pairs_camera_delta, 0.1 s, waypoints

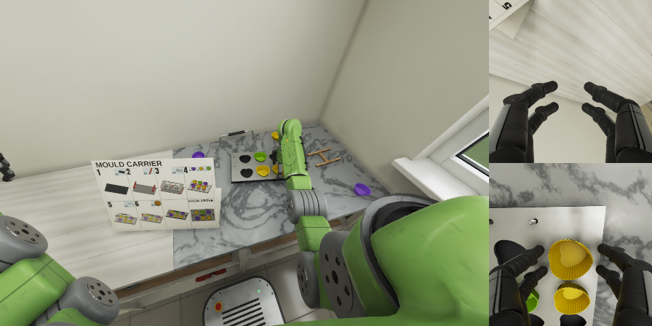R 179 31 833, 1 64 77, 9 76 -64, 77, tips 18 -46 147, 18 47 147, -18 47 146, -18 -46 146. L -691 42 439, -28 46 84, -71 49 -51, 38, tips 18 27 146, 18 -27 147, -18 -26 146, -18 26 146. Base. Head -17 49. Camera 685, 0 -66 -76

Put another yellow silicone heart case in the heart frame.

R: position x=+0 y=-9 z=-11 rotation rx=-0.1 ry=+0.1 rz=+0.0 grip=+1 thumb thumb_x=+0 thumb_y=-2 thumb_z=+0 index index_x=+0 index_y=+1 index_z=+0 middle middle_x=+0 middle_y=+1 middle_z=+0 ring ring_x=+0 ring_y=-4 ring_z=+0 | L: position x=+0 y=+0 z=+0 grip=-1 thumb thumb_x=+0 thumb_y=+0 thumb_z=+0 index index_x=+0 index_y=+0 index_z=-1 middle middle_x=+0 middle_y=+0 middle_z=+0 ring ring_x=+0 ring_y=+0 ring_z=+0 | base forward=+0 left=+1 turn_left=+0.0 | head pan=+0.2 tilt=+0.0
